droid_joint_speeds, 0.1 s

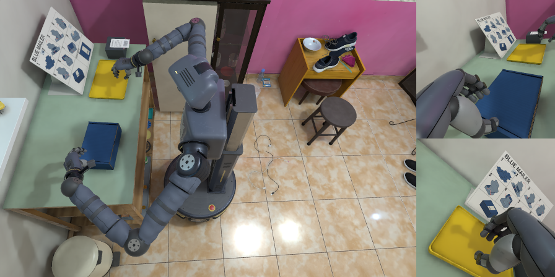R joints 57 94 -67 132 36 -48 62, 478 -379 124, 28 -7 -96, 96 -1 29, 26, tips 15 26 124, 21 67 125, 4 68 125, -13 68 122, -27 71 109. L joints 62 53 -59 99 110 -51 -7, 538 121 153, -18 -51 -84, -70 66 -26, 43, tips 15 -18 124, 21 -76 125, 4 -77 125, -12 -77 121, -27 -79 109. Torso joints 605. Base. Camera 88 562 1184, -8 -47 -88, -100 1 8

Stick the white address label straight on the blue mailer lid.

[0.21, 0.46, -0.53, -0.36, -0.41, 0.94, 0.05, 0.72, 0.000, 0.000, 0.000, 0.000, 0.000, 0.000, 0.000, 0.000, 0.000, 0.000, 0.000, 0.000, 0.000, 0.000, 0.000, 0.20, -0.26, -0.02, -0.23, -0.03, -0.41, -0.56, 0.61, -0.009, 0.059, 0.010, 0.000, -0.022, 0.000, 0.000, 0.000, 0.000, 0.000, 0.000, 0.000, 0.000, 0.000, 0.000, -0.001, 0.000, 0.000, 0.00]
